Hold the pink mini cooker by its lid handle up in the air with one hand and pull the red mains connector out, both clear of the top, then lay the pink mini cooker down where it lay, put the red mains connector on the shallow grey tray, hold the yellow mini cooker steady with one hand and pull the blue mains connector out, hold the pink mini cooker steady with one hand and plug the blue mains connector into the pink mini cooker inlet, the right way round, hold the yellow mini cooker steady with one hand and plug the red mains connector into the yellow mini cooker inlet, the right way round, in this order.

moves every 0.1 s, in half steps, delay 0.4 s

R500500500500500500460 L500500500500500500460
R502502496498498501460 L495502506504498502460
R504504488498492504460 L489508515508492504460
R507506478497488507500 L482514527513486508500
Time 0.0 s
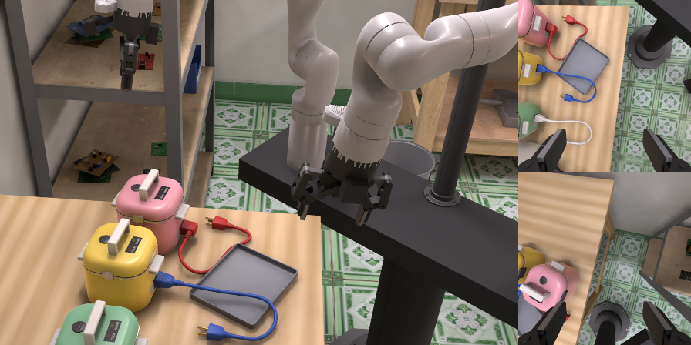C536 R440679572487597481480517597085e524582606 L539675464486598513599514508085e623597485

R509510472497484507460 L476518536517482515500
R513512466496480508468 L471518539520480518466
R513512462494478512500 L471520542521478517500
R514512461494476512500 L470520545523478516500
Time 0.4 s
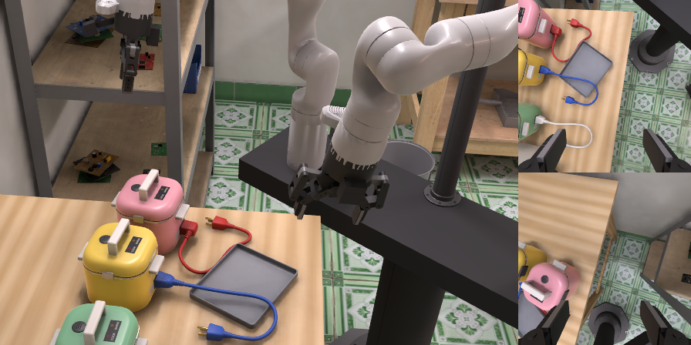C536 R440680570485597479476517596074e525582606 L537676466483597516598515513083e623597484

R514512461494476512500 L471516542524478517500
R514512461494476512500 L471518539524476517500
R514512461494476512500 L471518539523476518500
R513514462494476512500 L471518539523478518500
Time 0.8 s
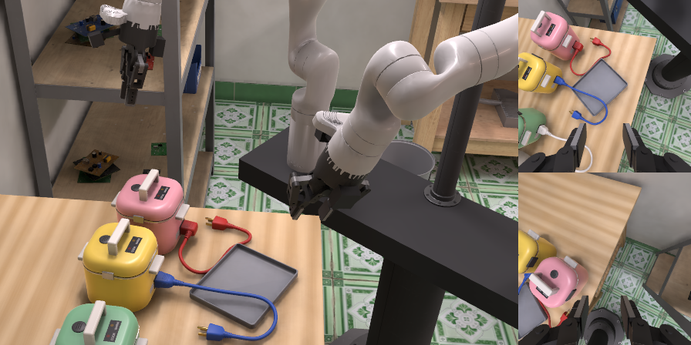C536 R443683562483595473460518590035e527582608 L531681476469591527593523530044e627595484

R514512461494476512500 L471518539524478517500
R514512464494476512500 L471518539524476517500
R514512464494476512500 L473518538523476518500
R514514464494476512500 L474518535521476517500
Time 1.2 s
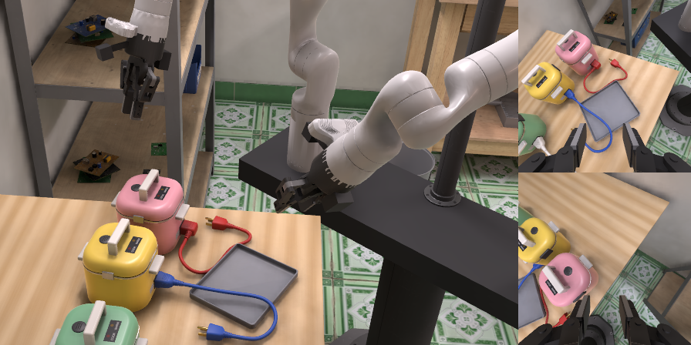C536 R446685554480592466442517580035e529582609 L524685485453581535583526550044e631593483

R515514463494476512500 L474518535521478517500e508516453
R510510469494480509500 L477516533520480515500e507524437
R507506475495486506500 L483512521515484511500e507526437
R506506484496490505500 L487508516511488509500e506532435
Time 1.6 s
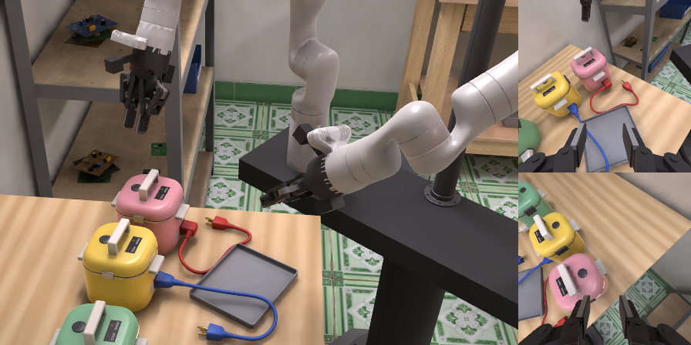C536 R449688545479588458427515567035e529581609 L518689493437567539569525568044e633593480

R507506485496490505500 L485508517508490509500e506544421
R506506484498490504500 L490512517510492508500e504560404
R504504485498492504500 L498522521508494501500e501576397
R505502487498492504500 L500528522506496498500e496596393
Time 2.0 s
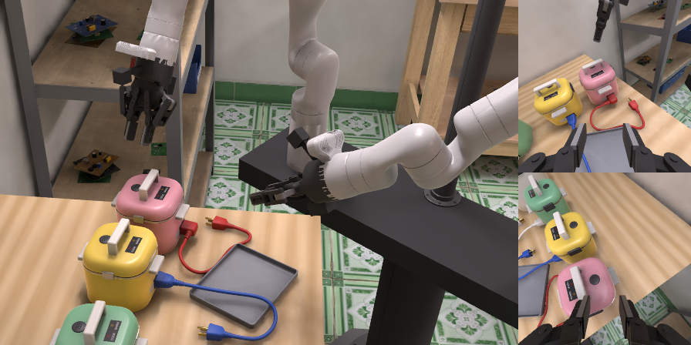C536 R451691539480585452418512556035e527582608 L513692500426556538557522579044e634598469

R503504491498492504500 L494508516507496503500e496608396
R505504489498494504500 L486486498507490510500e499608408
R505504489500494503500 L486486500507490510500
R503504491497494502500 L488496511508494509500
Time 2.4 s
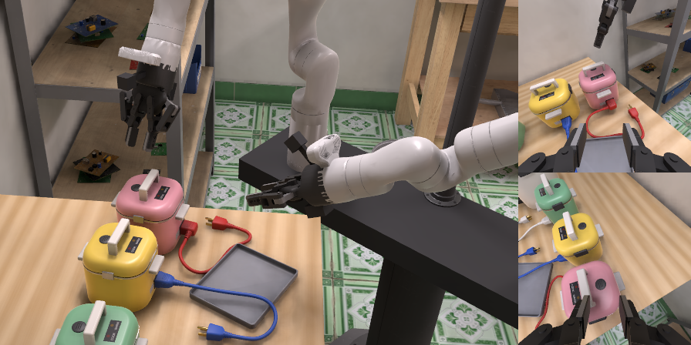C536 R452692535480584449414510550035e526582608 L512696504423552537552518583044e635610451

R502504489497494502500 L489502508507494507500
R505506487498492504500 L489506515507492507500
R508506477497486507500 L484510526511488509500
R510508476497484507500 L479514529514484510500e442640477
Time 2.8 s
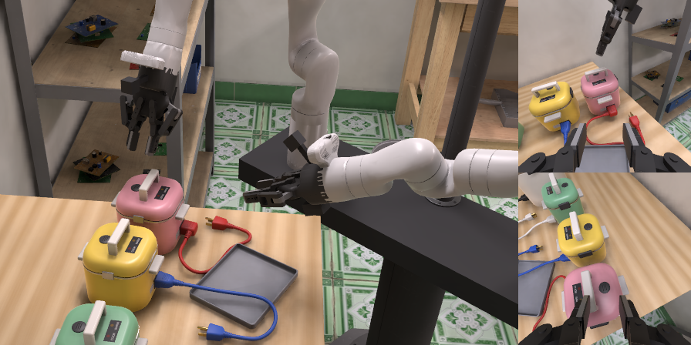C536 R453692533481583447411508545035e525582607 L510695506419546535547516587044e634630433

R509508474496484508500 L477514530516482513500e435642491
R509510472496484508500 L475516537517482515500e429640510
R509510474496484508500 L476518536518482512500
R510506479496486505500 L481516533514486510500
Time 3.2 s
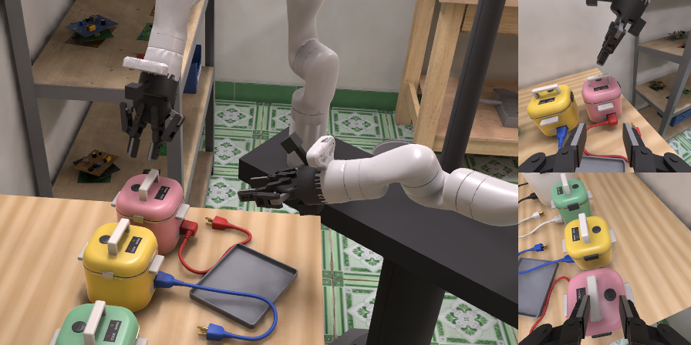C536 R454694529482581444407505537035e523582606 L506697509414539532539512591044e628651425

R505504487498492504500 L487510524508490509500e463554524
hold
L499502506501498502500
hold
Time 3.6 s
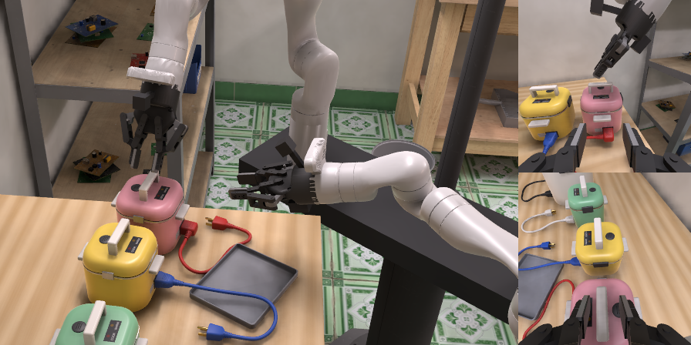C536 R457696523485578440403501525035e520583605 L501699516407528525526502597044e614679426

hold
hold
R499514491
R497530482
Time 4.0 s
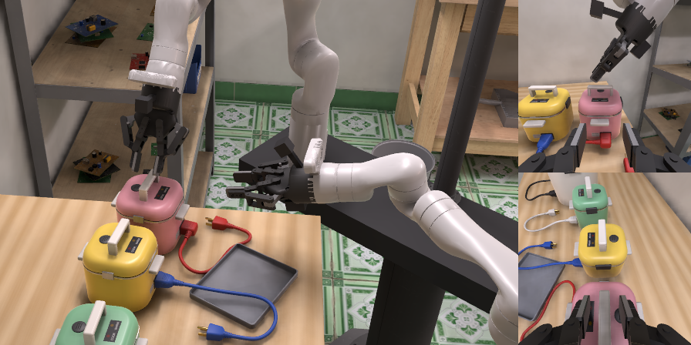C536 R457696522485578439403500523035e519584604 L500701518405524522523500597044e609686429

R497544478499498498500
R493544480
R492540486
R499528491
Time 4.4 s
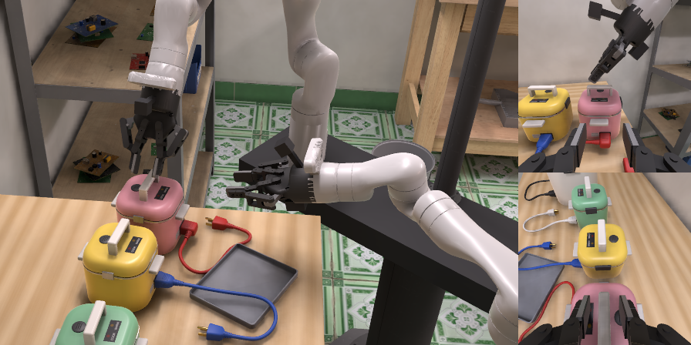C536 R457698521486578439403500523035e518584604 L500701518405524522523500597044e609686429

R499514496
hold
R500504500500500500464
hold
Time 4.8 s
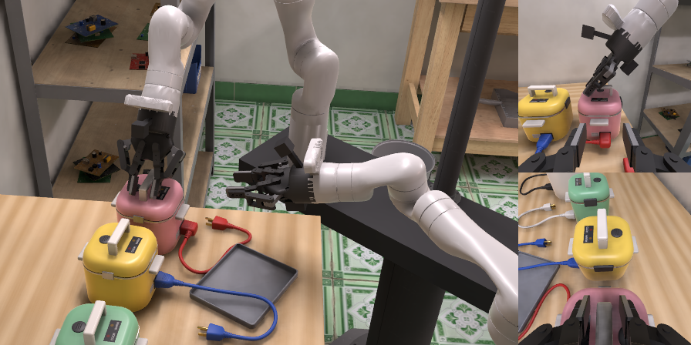C536 R456707517486578439403501522035e509587599 L500701518405524522523500597044e609686429

hold
hold
hold
R502506499
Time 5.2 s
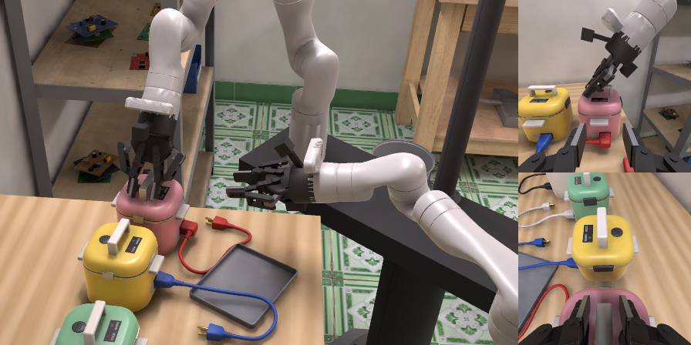C536 R456708517486577438403500522035e508587599 L500701518405524522523500597044e609686429

hold
hold
R500500500 L496504501
R500486500 L485510503
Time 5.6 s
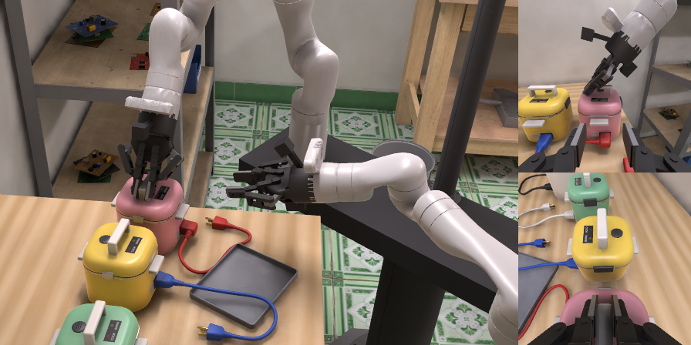C536 R456708517486577438402500522016e508587599 L500701518405524522523500597044e609686429

R500464500 L477516506
R499442498 L472520509
R498434501 L469524507
R498438501 L466524507e483526514
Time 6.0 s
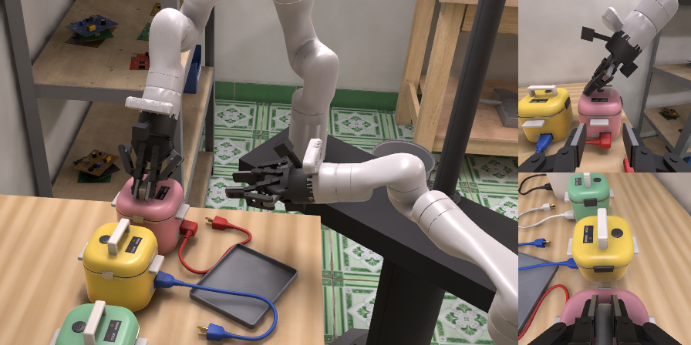C536 R456708517486577438403500522015e508587599 L499701518405524522523500597044e609686429

R499442498 L471520508e485526513
R500456500 L477516506e488518511
R500472500 L485510503
hold
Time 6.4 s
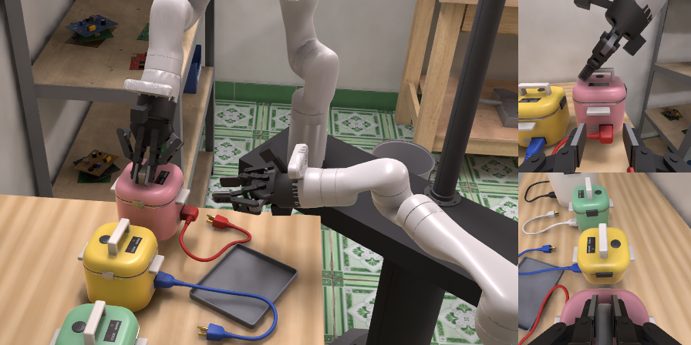C536 R456697517486578439403501522015e515585601 L493706519405524522523500597044e605689432

hold
R501498502
hold
L494500502
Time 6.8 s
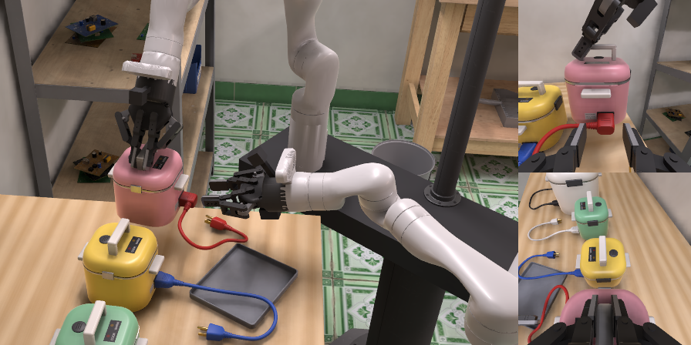C536 R456689517486577438403500522015e520583604 L488709521406524522523500597044e602693434

L482502505
L471504508
L464506508503500500500e484510516
L464508508e484514516
L467512508e484512516
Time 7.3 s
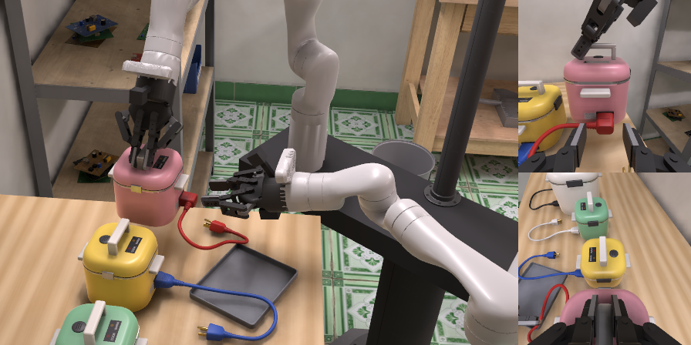C536 R456689517486577438403500522015e520583604 L488709521405524522523500597044e602693435

L473510507e488508514
L482508505e491506508
L490504502e496504505
L496502501e498502501
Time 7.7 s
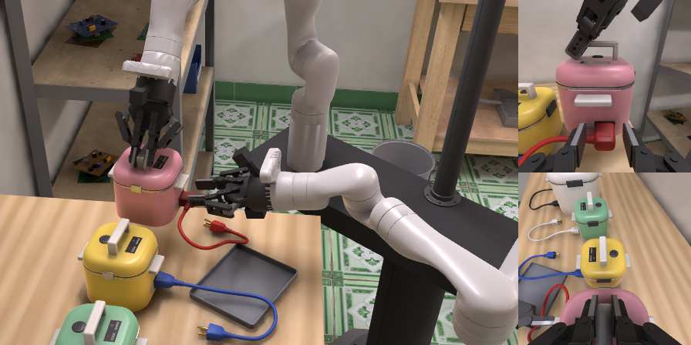C536 R456689517486577438403500522015e521583604 L480710523405524522523499597044e598694438

R501498502502500499500 Le500502500
hold
L500500500500500500460
L500500500500502500460
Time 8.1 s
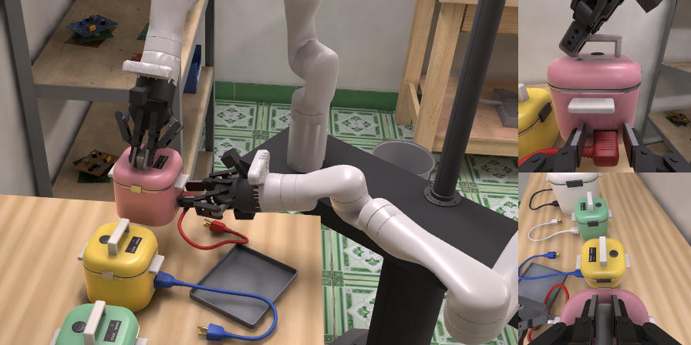C536 R456689517486577438403500522015e521583604 L476712523405524522523499597044e596695441

L500500500500502500460
hold
hold
R502496499 L500500503500500500462
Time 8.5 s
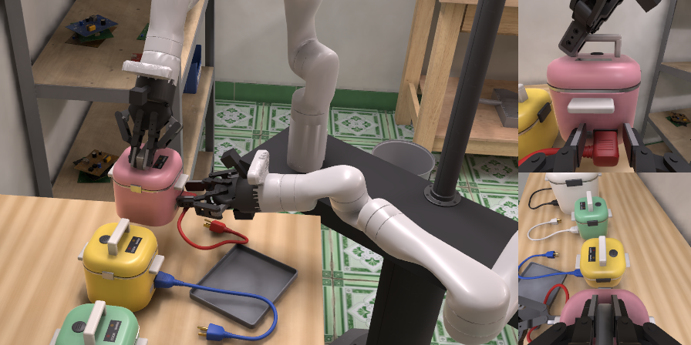C536 R456689517486578439403500522015e521583604 L476712524405524522523499597044e596695441

hold
hold
L500500500498500494500
L502500499496500483500e492418503
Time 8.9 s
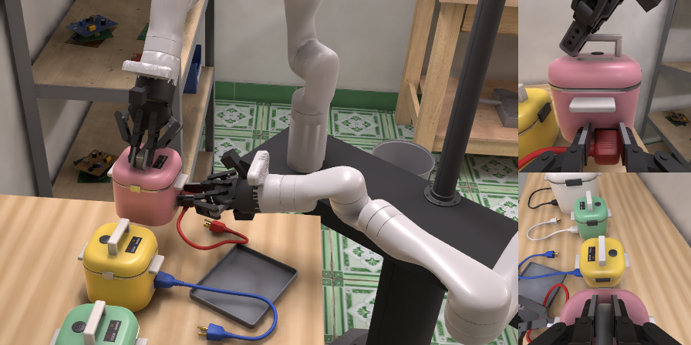C536 R455689517485577438403499523015e521583604 L476712523406524523523499597027e596695440

L503500500494500477500e490386510
L503502500493502476500e493384515
L503504498493502473500e497390517
L505504497493504473500e499394523
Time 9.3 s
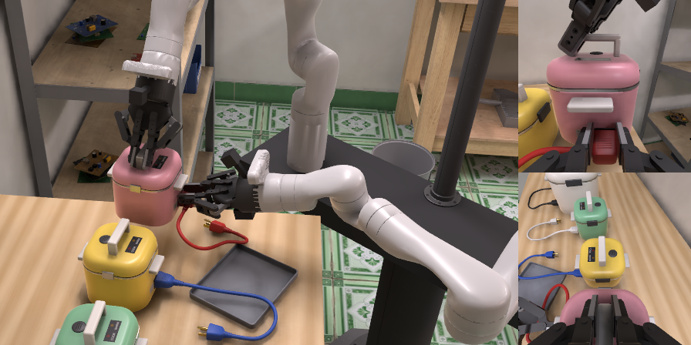C536 R455689517485577438403500523015e521583604 L476712523406525522523499597026e596694441

L504502499493504473500e499402527
L504502499494502475500
L506502498496502476500e498434528
L506502498496502476500e496460522
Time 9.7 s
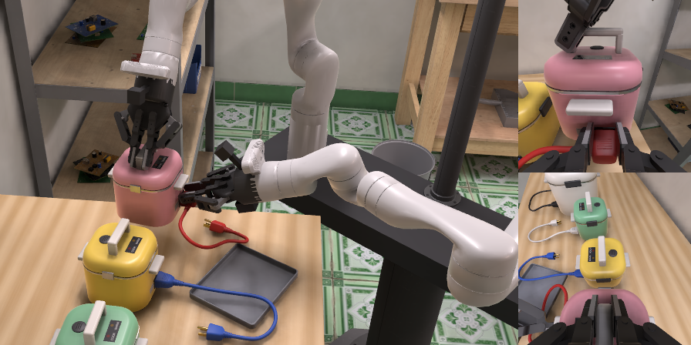C536 R455689517486577438403502524015e520583604 L477711523410539520522500598026e594673443

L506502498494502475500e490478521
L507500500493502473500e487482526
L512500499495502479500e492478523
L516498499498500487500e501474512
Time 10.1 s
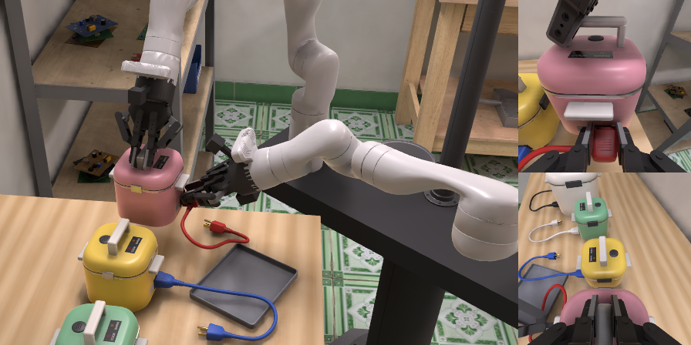C536 R456689517487577438403502524015e520583604 L477711523417552519522500598026e594657448

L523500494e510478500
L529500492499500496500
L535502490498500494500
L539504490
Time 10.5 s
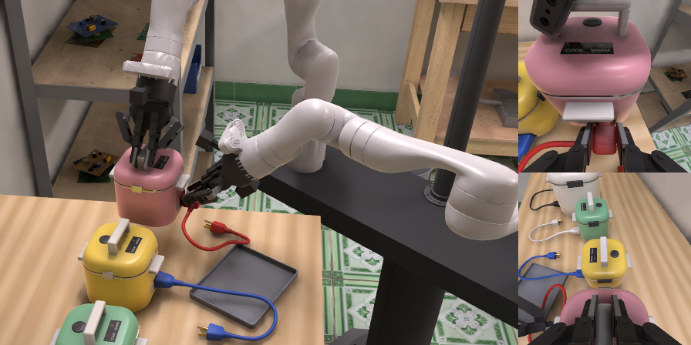C536 R456689516486577438403501522015e521583604 L479711523429568517524500597027e591652453

L542504490
L540508491
L533510494
L525512497
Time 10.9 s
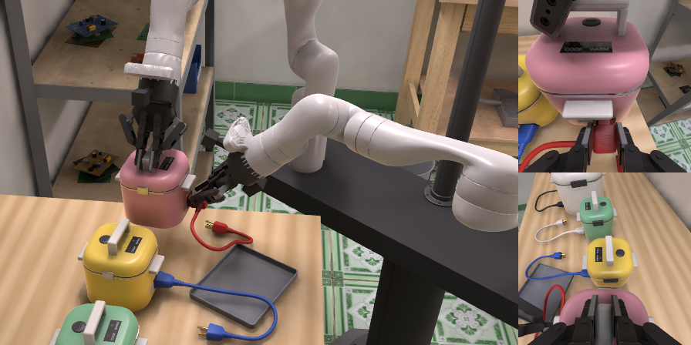C536 R459689516490578438403505522016e520583603 L483711522431571517524499597026e594648453

hold
hold
hold
L517510500499498491500
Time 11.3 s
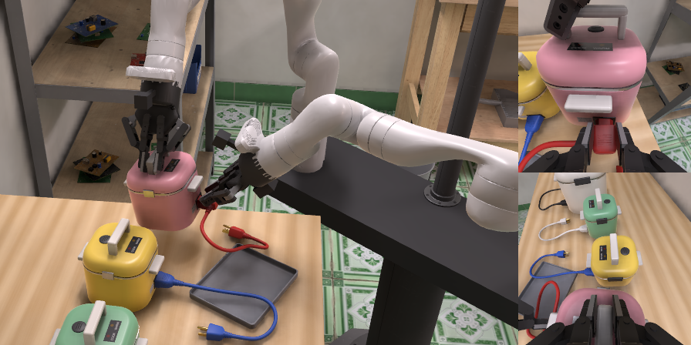C536 R460690515492578438402507521018e519584603 L488710520431570517524500597026e597646450

L517508500497500485500
L517508500496502483500
L516508501494502485500
L514508502494502485500
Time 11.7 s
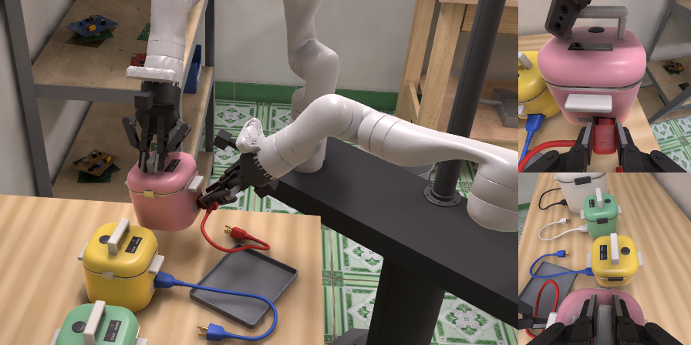C536 R460690515492578438402506521018e519584603 L488710520431570517524500597026e597646450

L515506504496502483500
L514506502495502486500
L515504504495502486500
L515506504496502488500
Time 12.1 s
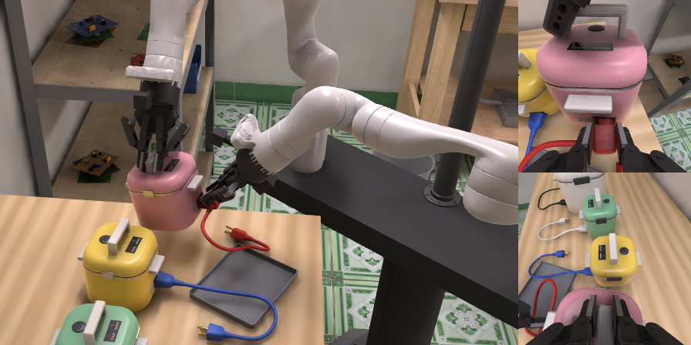C536 R460690516492578438402506521019e519584603 L488709520436575516525501597026e596644452

hold
hold
L505512507497502500500
L494514509499500506500
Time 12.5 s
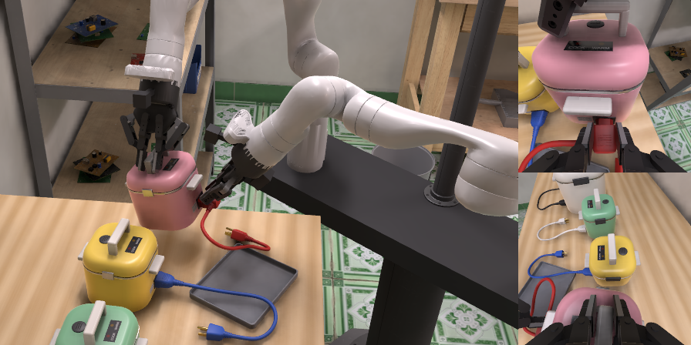C536 R459690516491578438402506521020e520584603 L488708520441580514527502596026e594644456

L486516512500500507500
L481514511500500510500e490518500
L478514510499500513500
L478510510499500513500
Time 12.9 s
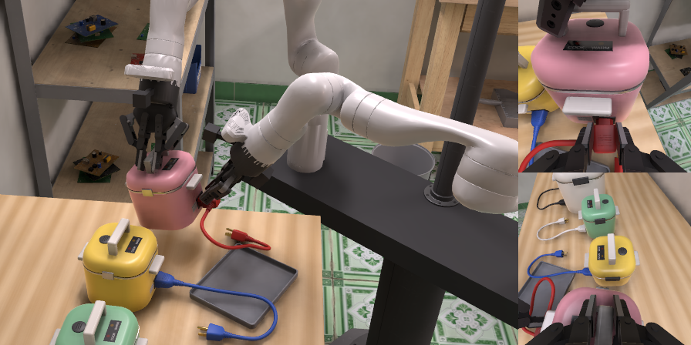C536 R459690516491578438402505521020e520584603 L487708520441580514527503596026e593644457

L480506509500500510500
L484502509501500509518
L492500506
hold
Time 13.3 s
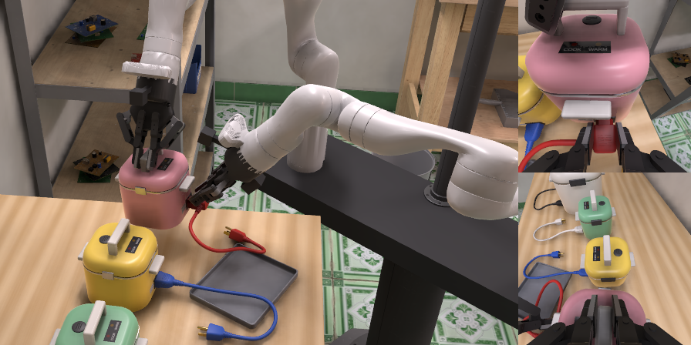C536 R457689516489578439402503522016e520584603 L482711521434574513525505597026e592647457

hold
hold
hold
L502502499501498502500
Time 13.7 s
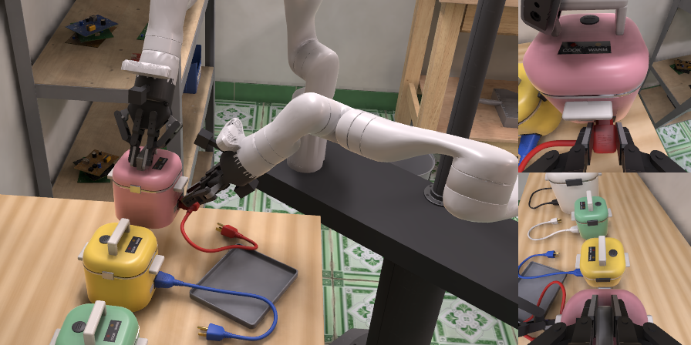C536 R455689517486578439402500522016e521583604 L478713522430570513524506597026e590648457

L502500499503498508500
L503498498505500514500
L504496495504500517500
L506498498505500518500
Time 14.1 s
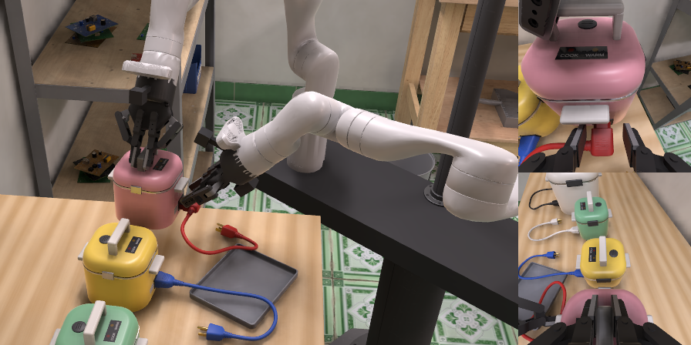C536 R456689517486578438403500522015e521583604 L478712523429570514525506597044e590648457

L508496501507502520500
L508498497507502520500
L506498498508500521500e507566461
L506498501508500521500e504590461
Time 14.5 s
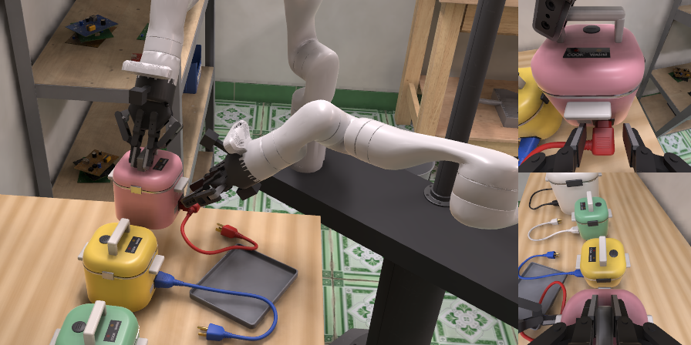C536 R456689517486578438403500522015e521583604 L479712522424563515523506597044e593649453

L504498499506500523500e505606462
L505498497506500523500e509618467
L506500498507500524500e512630472
L504498495507500524500e515618480
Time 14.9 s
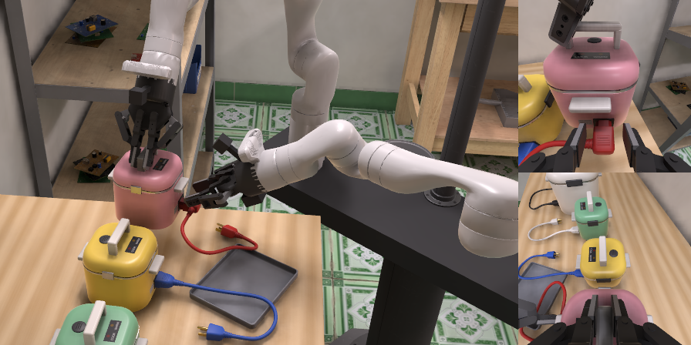C536 R456689517486578438403500522015e520583604 L480711522415550518524504597044e595658446

L504500495507500520500e515586487
L503500498505500514500e510550493
L503502500e503524498
Le500508500
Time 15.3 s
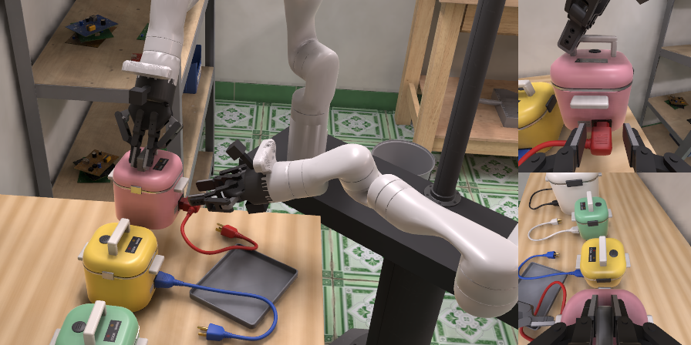C536 R456689517486578438403500522015e520583604 L482710522408534521524504597044e597682439

hold
hold
L493506500495500489500
L485512503492498479500e479390519
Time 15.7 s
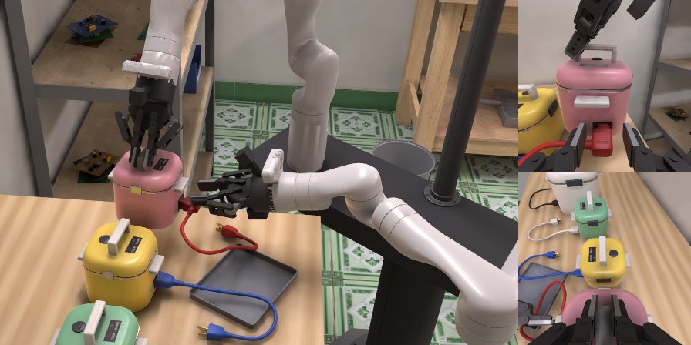C536 R456689517486578439403500522015e521583604 L483710522406524522523503597044e599693437

L479510505492498474500e476364532
L478516503491500472500e478366542
L479510498492500481500e486400536
L484508501e491448526
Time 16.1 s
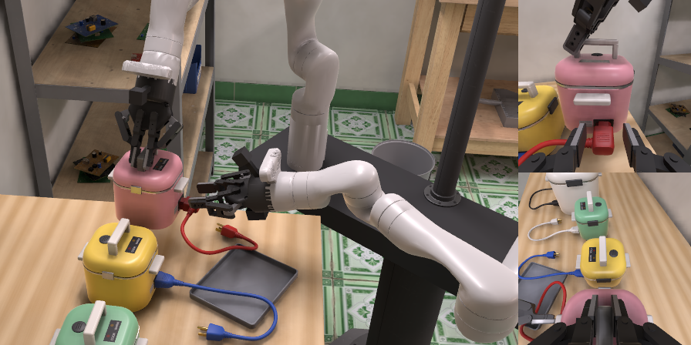C536 R456689517486578439403500522015e521583604 L481711522407530521523504597044e599690438

L492508503e495482513
L497502500e498494504
hold
L500500500500500500460
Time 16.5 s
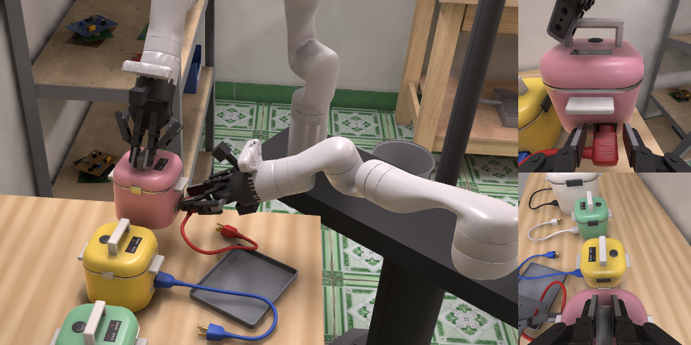C536 R456689517486578439403500522015e521583604 L477714522412545519523506597044e594665445

L500500500500500500460
L500500500500500500460
hold
L500500503500500500467
hold
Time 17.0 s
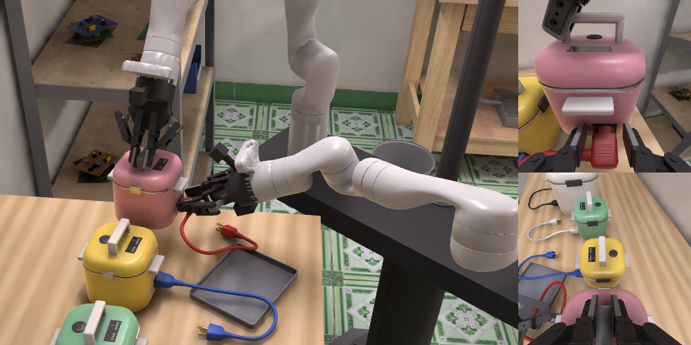C536 R456689517486577438403500523015e521583604 L476715522413545519523506597044e593662447

hold
L500500500499500496500
L504498499498500487500
L507498500496500483500
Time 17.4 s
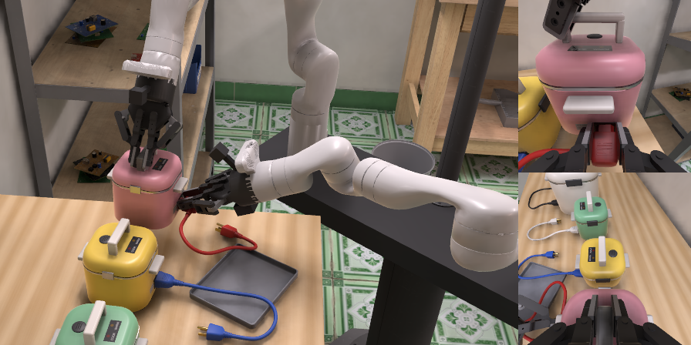C536 R455689517485578439403499522015e521583604 L476715522413545518523506597026e593662447

L507498500496500483500
L508500497496500483500
L509498499497500485500
L512498499498500490500
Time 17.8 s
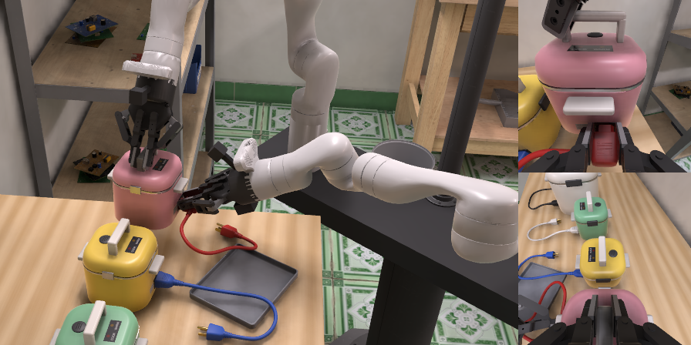C536 R456689517486577438403500523015e521583604 L477715522415549518523505597026e593657449

L515498497
L521498495
L527498493
L531498493
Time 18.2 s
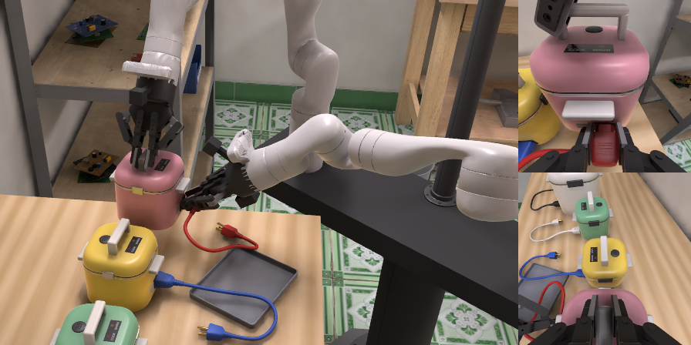C536 R456689517487578438403502523015e520583604 L478714522421559516523505597026e594645455

L533498494
L525494494e515494487
L521496492e514496488
L512498496e507498493
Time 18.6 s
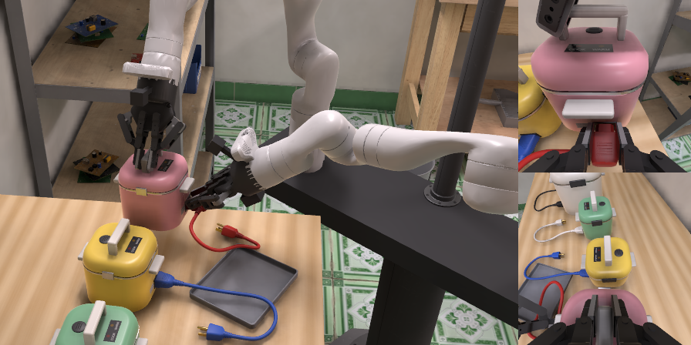C536 R458689516489578438403504522016e520584603 L481713521422560515523505597026e596642454

L504498499
hold
hold
R500514500503500500500 L500484500500498500500
